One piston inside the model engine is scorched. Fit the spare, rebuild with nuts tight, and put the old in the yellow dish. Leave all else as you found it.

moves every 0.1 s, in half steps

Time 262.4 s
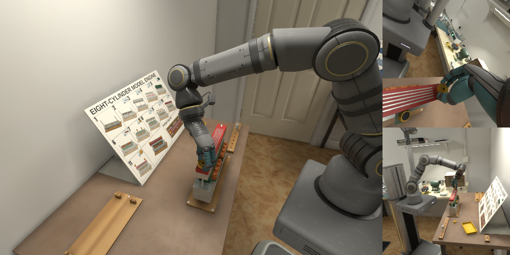C533 R509588345499600501547501412021t511524604i520556605m505558605e567519342

R497500501499352497500t499508498i499495499m500495499
R497498501499398497500t501501500i500499500m500499500
Rt501499500i500501500m500501500
R499498502498476499500t501499500i500502500m500501500
Rt500498500i500503500m500502500
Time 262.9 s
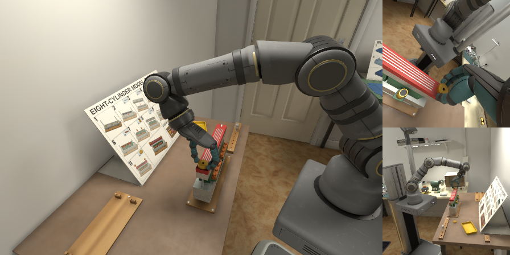C533 R509588345500600500587500450025t512522605i520558606m505560606e560526340

Rt500498500i500503500m500502500
R502500501t500494500i500505500m500505500
Ri500503500m500503500
Rm500500499
R502498501500524500500t501499500m500499500
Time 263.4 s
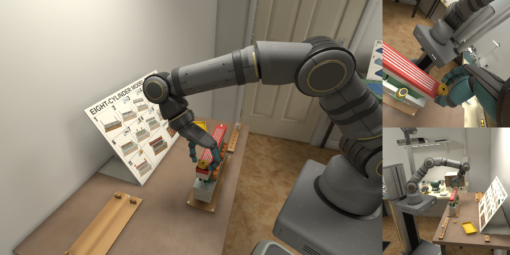C533 R509588344500600500587500451034t512516605i520562606m505564605e560526340

R502498501500570500500m500499500e518482506
R501498503500616500500
R501498503500648500500
R501498503500662500500
R501498503498668499500
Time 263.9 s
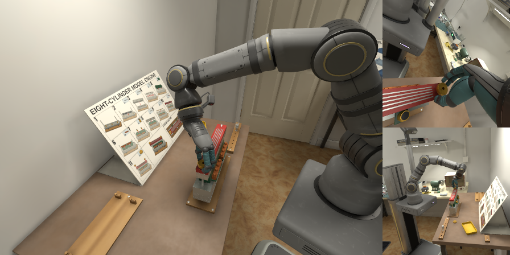C533 R509588344500600501526501403034t513516605i520562606m505563605e567519342

R501498503497670501500
R501498503497670501500
R501498503499670502500
R502498504500670500500
R503498502499660502500
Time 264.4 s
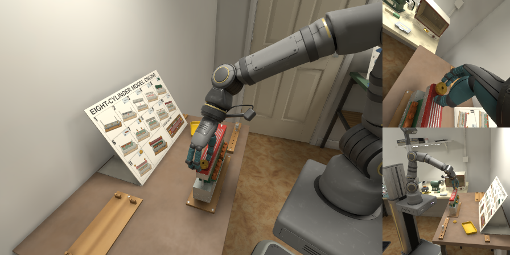C533 R509588344502600501424502435034t513516605i520562606m505563605e590508340

R503498502499636502500
R502496501500610504500
R499496502500594504500
R498496499501586503500
R496496500501584503500
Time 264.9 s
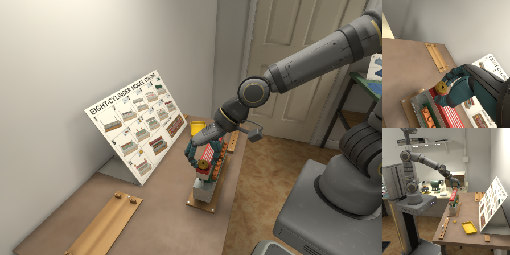C533 R510588345502600500400502502034t513516605i520562606m505563605e604506339

R497496498501584503500
R497496501501586503500
R496498502501596503500
R497496505501616503500
R495496504502636504500
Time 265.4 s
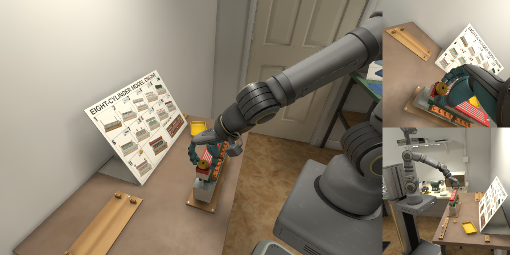C533 R509588344502600499420503560034t513516605i520562606m505563605e603506336

R495494504504652505500
R495496504505662503500
R498498503503668502500
R501500503503670499500
R503500502501670498500
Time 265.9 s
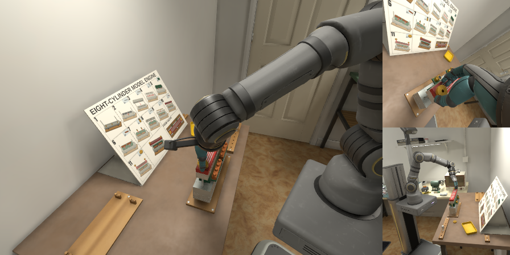C533 R508588345499600499515501599034t513516605i520562606m505563605e581511337

R504500500501670498500t500504500i500495500m500496500
R504500500499670497500t500505500i500494500m500495500
R503500499500654496500t500505500i500494500m500495500
R502500501500610496500t500500499i499495500m500495500
Rt500502499i499498499m500499499
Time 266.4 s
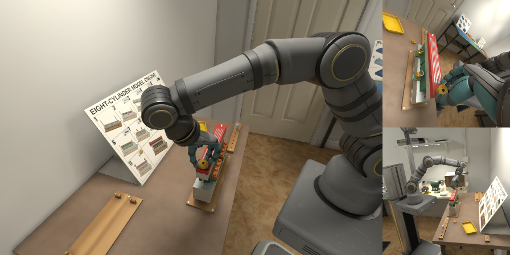C533 R509588345500600501590500543024t512519604i520555606m505557606e563523339

Rt501508499i499497499m500497499
Rt501514497i499495498m500495498
hold
Rt501511497i500494498m500494498
R502500501499486502500
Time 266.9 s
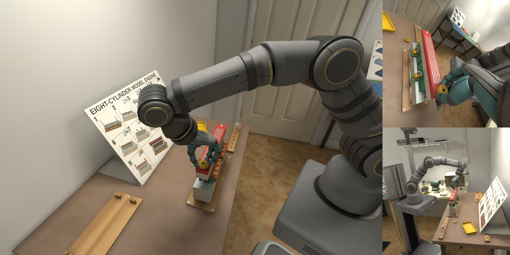C533 R509588345500600500593500537021t513522604i520554605m506557605e561524340

R502500501499442502500t500511497
R502498501499394502500i499495499
R502498501500356500500
R502498501500338500500t500512497
R502498501503332499500t500514497i499494499m499494498
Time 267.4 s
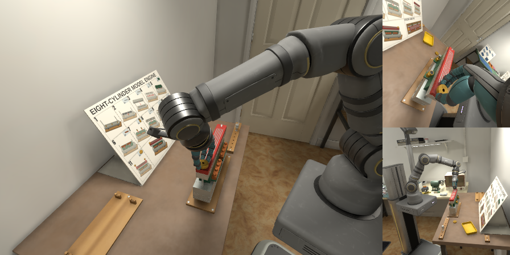C533 R508588344499600499544501590021t513521604i520554605m506556605e570517337

R503498502503330499500t500516496m499493498
R503498502503330499500i499494498
R505500503503332499500t500517495m500494498
R504500505502338501500
R504500505500346500500
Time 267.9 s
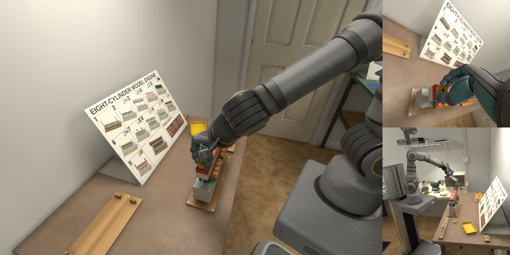C533 R508588344501600499439501580021t515521604i520554605m505555605e594507336

R504500505500366500500
R503498506501386503500t497516495
R503498506501402503500
R502498508500410504500
R501500510501414503500
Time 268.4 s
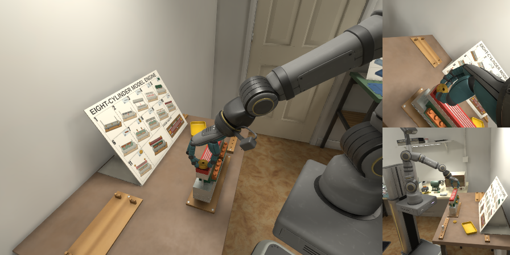C533 R509588343502600500402502518020t514523604i521555605m505557605e605506337

R501500510501414503500
R499500509499414502500t497514496i498491498m500492497
R498500508499410502500
R498498508496392502500
R498498508498370503500
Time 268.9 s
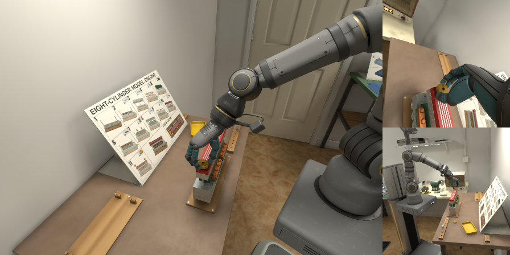C533 R509588344502600501409502458021t513523604i520556606m506557605e601506339

R496498507496350502500
R496498507496338502500e365538504
R496500507496332502500e360550506
R496500507496330502500e364562506
R497500505497330501500
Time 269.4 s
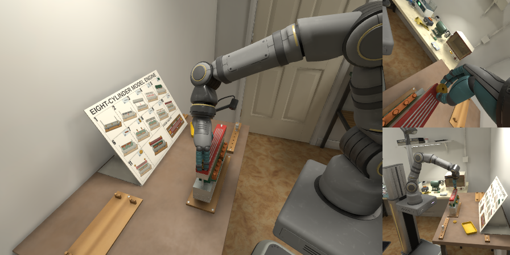C533 R509588344500600501493501400021t513523604i520556606m506557605e578513341

R497500505498330499500
R497500505499330497500
R498500503499336497500t499511497i499492498m500494498
R498500503499376497500t500504499i500497499m500498499
R498500503498424499500t501500500i500501500m500501500
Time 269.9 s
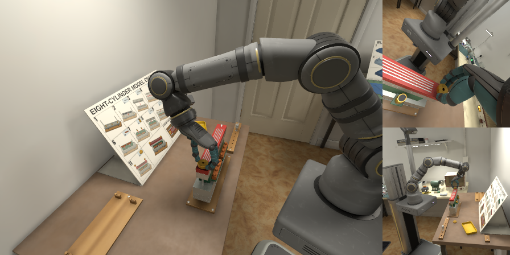C533 R509588344500600501581501442022t512522604i521556605m506558605e561524341

R498500503498464499500t500499500i500502500
Rt500498500i500502500m500501500
Rt500497500i500502500m500502500
Rt500495500i499505500m500504500
R502498501m500505500
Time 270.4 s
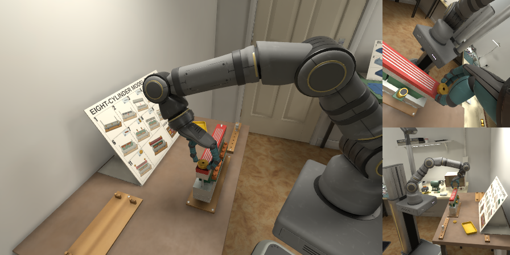C533 R509588345500600500587500451031t513518604i520561606m506562605e559526340

Rm500503500
R502498501500506500500m499500500
R502498501500546500500m500499500
R501498503500594500500
R501498503500636500500
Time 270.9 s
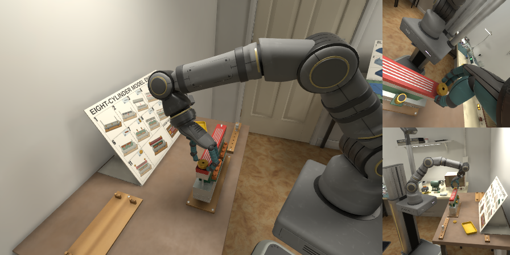C533 R509588344500600501571501430034t513516604i520563606m506563605e561524341

R501498503500656500500
R501498503498666499500e589436499
R501498503497670501500
R501498503497670501500
R501498503497670501500
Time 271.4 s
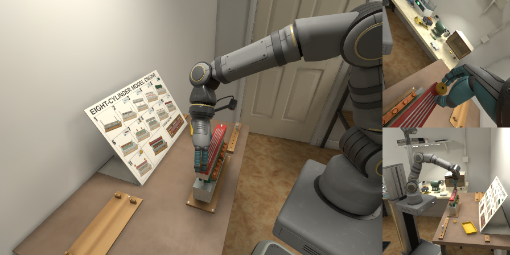C533 R508588344500600501470501405034t513516604i520563606m506563605e577513341

R502498504497670501500
R503498502499668502500
R503498502499648502500
R503496502501624503500
R499496502501602503500
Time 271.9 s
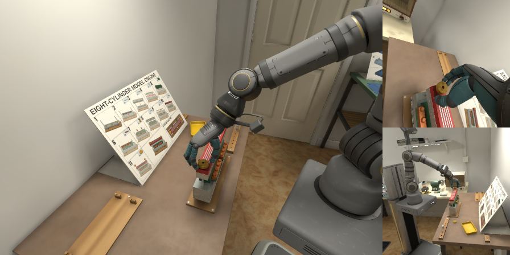C533 R509588345502600500403502474034t513516604i520563606m506563605e600506340

R497496501501592503500
R496496500500586504500
R497496498500586504500
R498496499501584503500
R497498501501588503500
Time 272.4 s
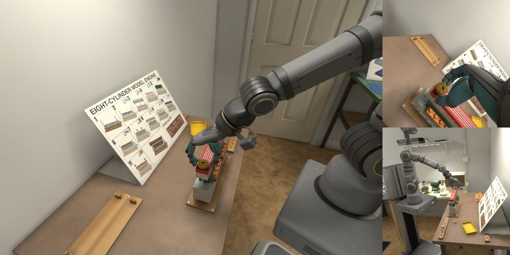C533 R509588344502600499403502525034t513516604i520563606m506563605e605506337

R497498505501606503500
R497498505502628504500
R495496504502648504500
R495494504503660502500
R498496503503666502500
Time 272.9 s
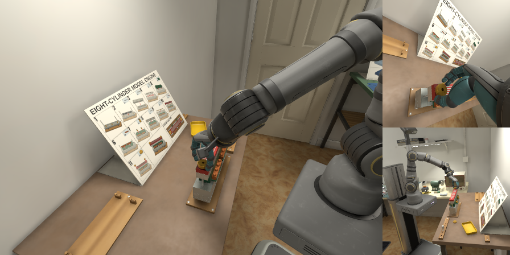C533 R509588344500600498462502592034t513516604i520563606m506563605e594507337

R501498503503670499500
R503500502503670499500
R503500502502670497500t500501500i500497499m500499500
R503500499502670497500t500504500i500494499m500495500
R503500499500666496500i500495500
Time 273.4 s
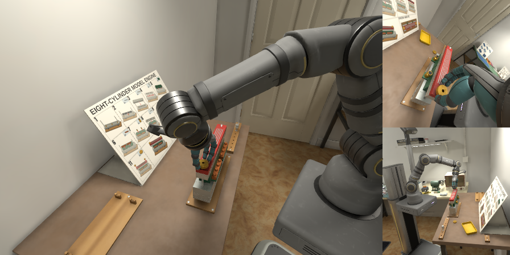C533 R509587345499600500567501574029t513518604i520559605m506560605e570517338

R503500499499628497500t500504500i500496500m500495500
R502500501499580497500t500503500i500496500m500495500
Rt500501500i501500500m500499500
Rt501506499i500498500m500497499
Rt501513497i499496499m499495498
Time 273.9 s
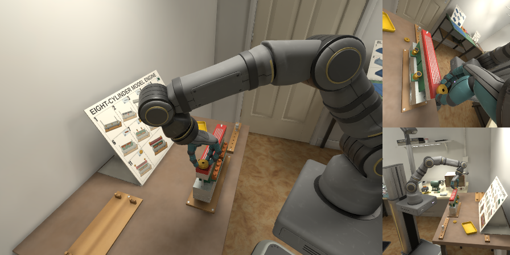C533 R509588344500600500593500537024t512520604i520556605m506557605e561524340

Rt502515496i499494498m499493497
R502500501500498500500t501512497
R502500501500460500500t501510498i500496499m500494498
R502500501500412500500
R502498501500368500500
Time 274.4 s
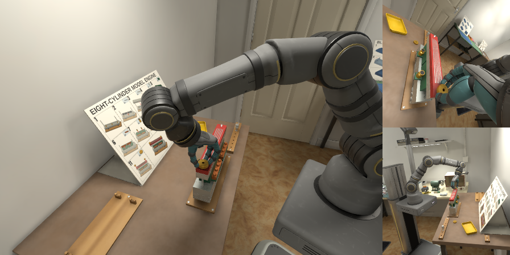C533 R509588344500600500586500551021t514522604i520554605m505556605e563522339

R502498501500344500500t499511497i499496499
R501498503500334500500t499513497i499495499m500494498
R502498504500330500500t499515496i499494499m500493498
R502498504502330501500
R503498502502330501500t499516495
